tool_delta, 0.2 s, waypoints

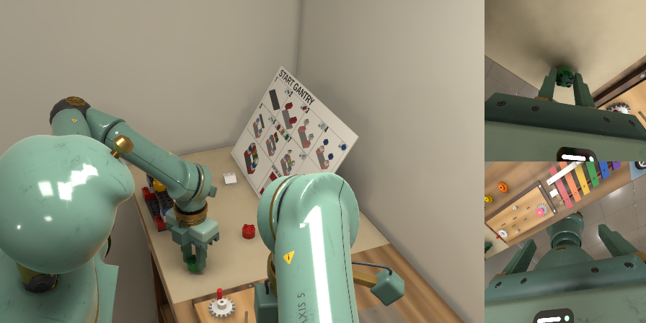R 62 503 366, 0 100 0, 10 0 -99, 110. L -97 793 834, 1 100 0, 78 -1 -63, 30. Base. Camera 821, 1 54 84, 100 -1 0

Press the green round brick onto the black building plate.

R500500500 L526443440500500463471 B500500500
